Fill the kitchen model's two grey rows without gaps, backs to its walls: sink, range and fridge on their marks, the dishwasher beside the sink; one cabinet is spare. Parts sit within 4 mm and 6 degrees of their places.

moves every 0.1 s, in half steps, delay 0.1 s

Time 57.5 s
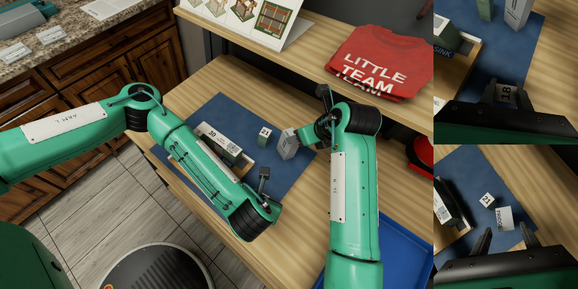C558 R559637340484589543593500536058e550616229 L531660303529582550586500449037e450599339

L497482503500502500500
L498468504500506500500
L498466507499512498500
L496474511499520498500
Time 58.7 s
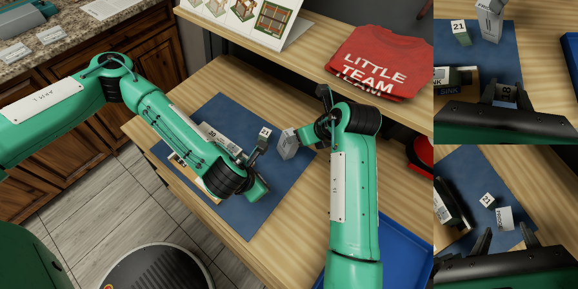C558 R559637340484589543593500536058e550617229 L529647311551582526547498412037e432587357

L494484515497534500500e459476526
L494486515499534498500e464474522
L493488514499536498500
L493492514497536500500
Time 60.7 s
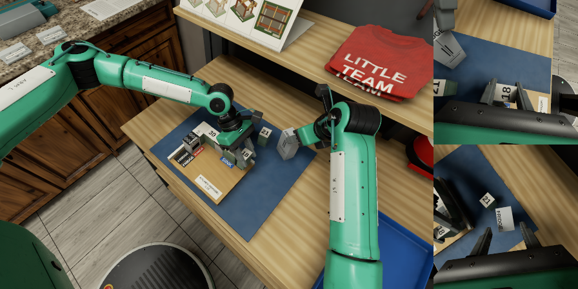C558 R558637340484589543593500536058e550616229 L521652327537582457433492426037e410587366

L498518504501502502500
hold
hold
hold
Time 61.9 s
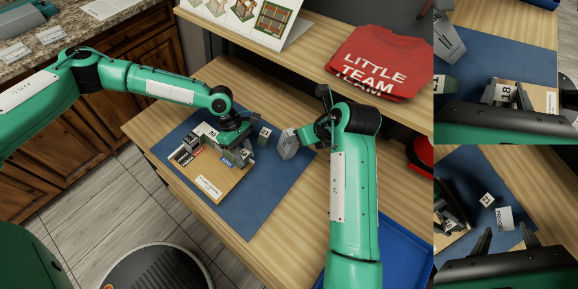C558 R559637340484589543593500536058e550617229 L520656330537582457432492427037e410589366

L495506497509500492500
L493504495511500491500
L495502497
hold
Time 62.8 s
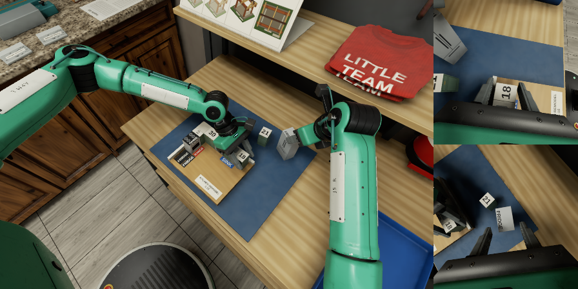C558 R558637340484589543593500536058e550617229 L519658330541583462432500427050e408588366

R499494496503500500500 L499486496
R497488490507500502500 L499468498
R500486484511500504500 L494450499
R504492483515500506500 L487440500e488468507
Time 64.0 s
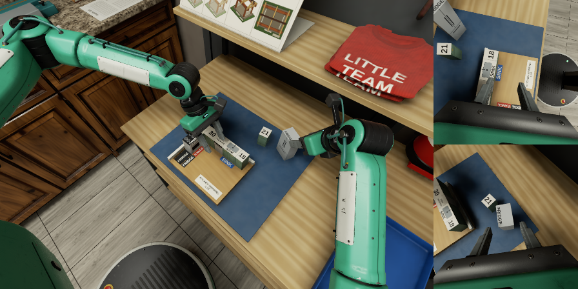C558 R560636337479582553593500536058e551622221 L490638337529592474432500427050e382569371

L402486547514500517500e432478496
L403488552516500516500e432480493
L404492556514500514500e430490490
L409492559513500515500e431490489
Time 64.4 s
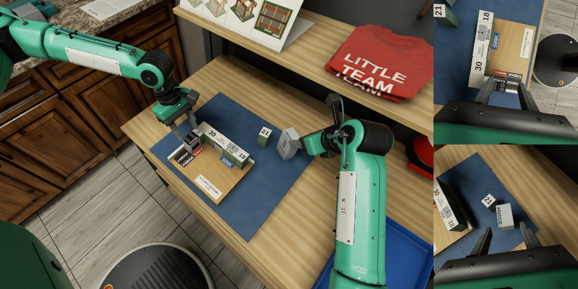C558 R560636337479582553593500536058e551622221 L469635348518597484432501427050e366565369

L413494561513500515500e446492488
L422496559511502514500e446496488
L437496549512500511500e463498489
L453498534508500509500e475498492
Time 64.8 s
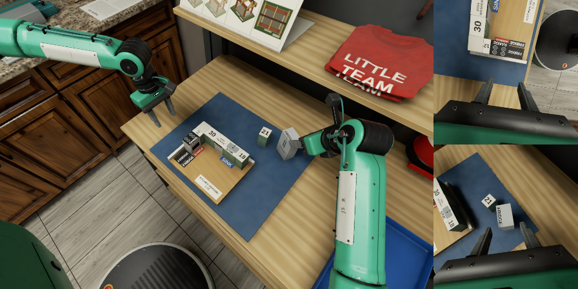C558 R560636337479582553593500536058e551622222 L451634361508599492432500427050e353564366

L472498520505500506500
hold
hold
hold
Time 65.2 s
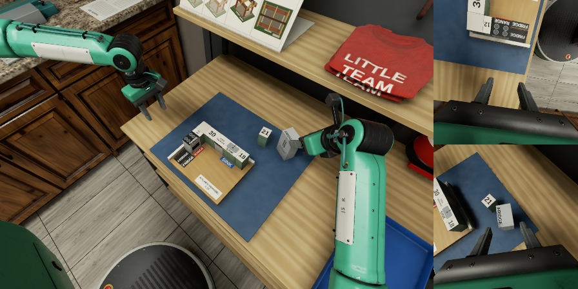C558 R560636337479582553593500536058e551622222 L446634365505600495432500427050e351564366

hold
R499498496
hold
hold
hold
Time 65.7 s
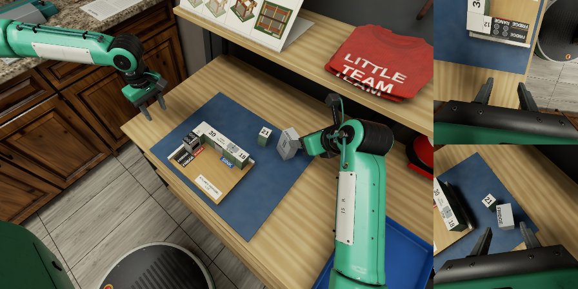C558 R560636337479582553593500536058e551622222 L446634365505600495432500427050e351564366

R496514508503500500500
R492530522 L499498496
R487544531
R485546533 L500498497
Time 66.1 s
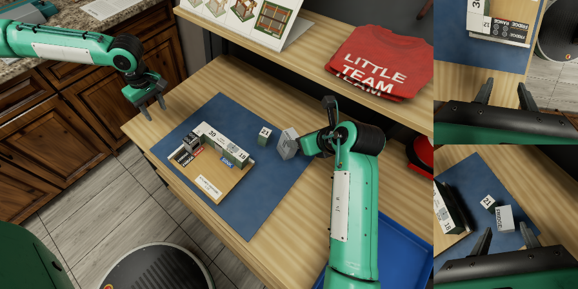C558 R558642341479581554593500536058e549624224 L446634365505600495432500427050e351564366

R488540526
R491530518
R496514508
R498504501
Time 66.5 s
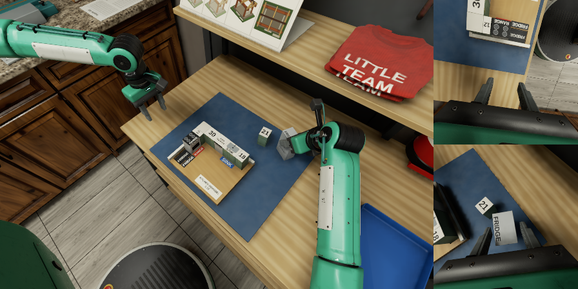C558 R556649346479582554593500536058e546625227 L446634365505600495432500427050e351564366

hold
hold
R500498497500500500469
hold
hold
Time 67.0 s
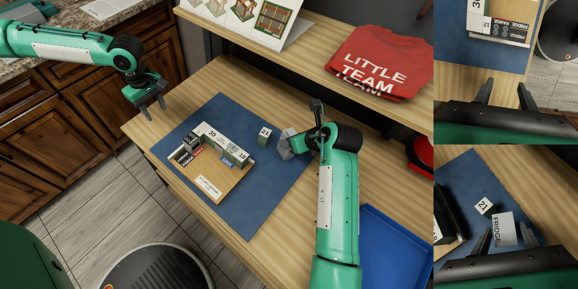C558 R556649346479582554593500536038e546625227 L446634365505600495432500427050e351564366

hold
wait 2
R496486495
R492468494500498500500
R479450487500490500500
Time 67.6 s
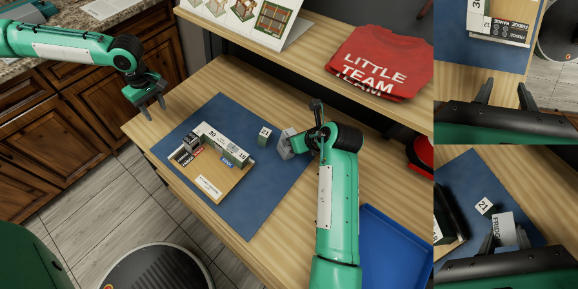C558 R556649346479582554593500536038e546625227 L446634365505600495432500427050e351564366

R460440476500480500500
R440436469500472500500
R424434464500466503500e501490502
R414434465500462503500e496492508
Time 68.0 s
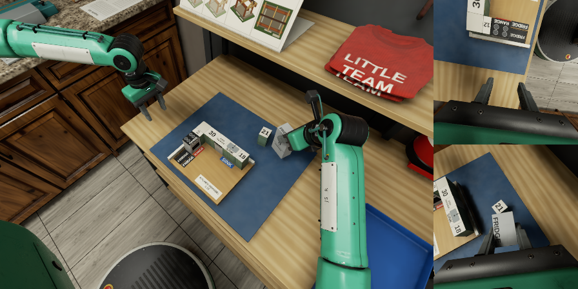C558 R546635341471582550586500550038e549622226 L446634365505600495432500427050e351564366

R410440466498462501500
R406452468498460501500
R405464470500460500500
R405478470499460498500
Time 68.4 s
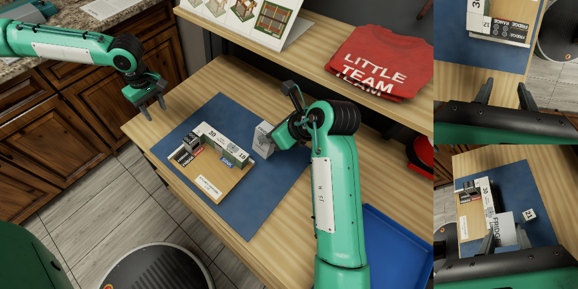C558 R527624334458582539569501573038e548620229 L446634365505600495432500427050e352563366

R404490468499460498500
R405508467500460500500e477516519
R408528467500462500500e472528513
R415548472501464502500
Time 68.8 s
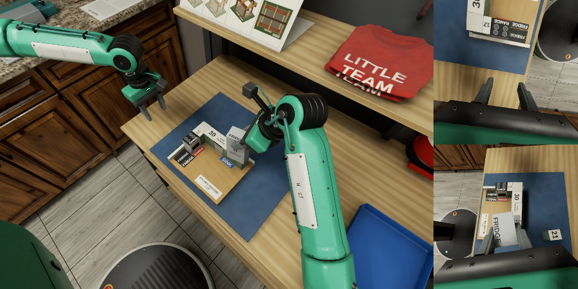C558 R507624328450583525545500589038e544623232 L446634365505600495432500427050e352563366

R425564479501466502500
R446568485503474503500
R471562490501484502500
R489546493
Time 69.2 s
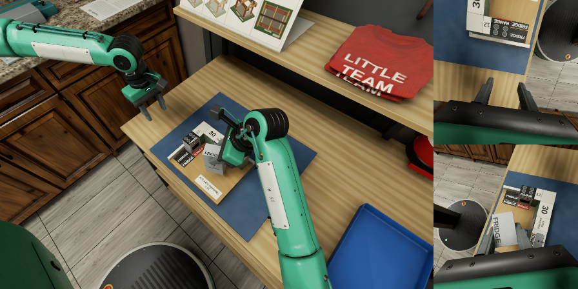C558 R493636324445582515526500597038e540629232 L446634365505600495432500427050e352563366

R497528497
R500514497
hold
hold
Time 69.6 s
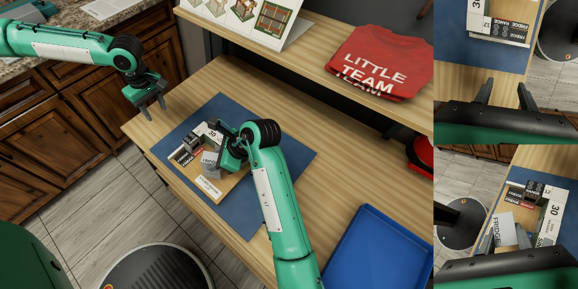C558 R492644324444582513523500597038e538631230 L446634365505600495432500427050e352563366

hold
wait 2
R502496499
hold
hold
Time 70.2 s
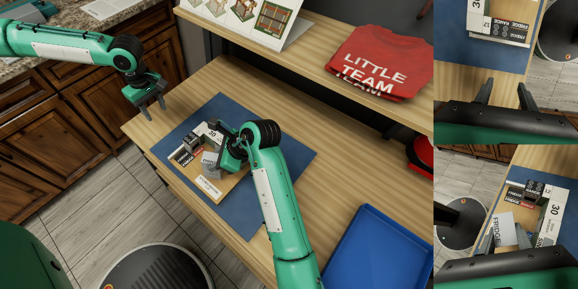C558 R492644324445582514523500597038e539631230 L446634365505600495432500427050e352563366

hold
R500498497501500502514
hold
hold
hold
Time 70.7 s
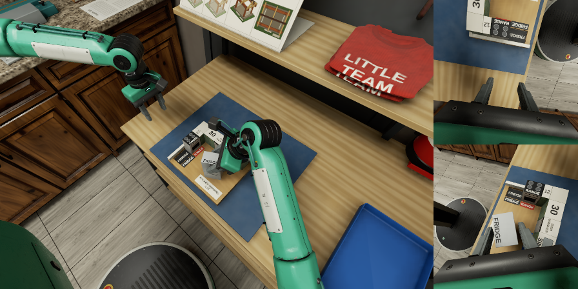C558 R492644324444582514523499597052e538631230 L446634365505600495432500427050e352563366

R500490497
R500472497
R502452496e503484516
R502440493e505480519
